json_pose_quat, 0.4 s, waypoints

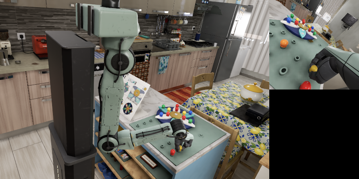R 483 -99 38, 5 1 -100, 98 18 5, 13, tips 20 39 148, 31 72 150, 8 71 149, -13 48 76. Base. Camera -307 -632 812, 55 72 -43, 82 -56 11
{"arm": {"position": [0.483, -0.099, 0.038], "rotation": [0.015, 0.640, 0.768, 0.021], "gripper": 0.013, "thumb": [0.020, 0.039, 0.148], "index": [0.031, 0.072, 0.150], "middle": [0.008, 0.071, 0.149], "ring": [-0.013, 0.048, 0.076]}, "base": [0.000, 0.000, 0.000]}

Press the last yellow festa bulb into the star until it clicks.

{"arm": {"position": [0.483, -0.099, 0.062], "gripper": 0.000, "thumb": [0.021, 0.051, 0.145], "index": [0.029, 0.064, 0.148], "middle": [0.008, 0.065, 0.147], "ring": [-0.013, 0.049, 0.072]}}
